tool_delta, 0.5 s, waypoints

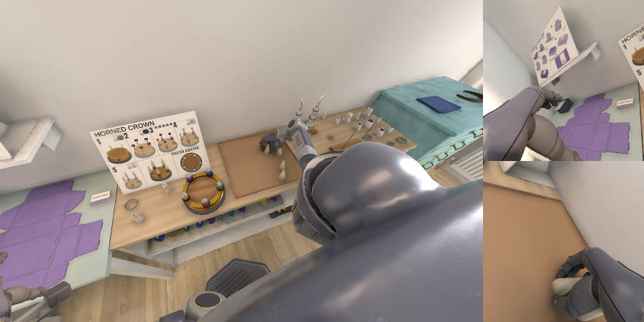R 143 676 609, 0 100 0, -83 0 55, 23, tips 15 26 124, 24 64 125, 6 64 125, -10 40 66, -21 39 59. L -485 433 21, -46 83 33, 67 56 -49, 96, tips 15 12 123, 21 -106 124, 4 -106 125, -13 -107 122, -28 -104 102. Base. Head -37 52. Camera 696, 0 79 62, 100 0 0

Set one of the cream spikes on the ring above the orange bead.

R501500452500500500483t501514497i499493498m500494498r500500495l501500497 L500500500 B500500500
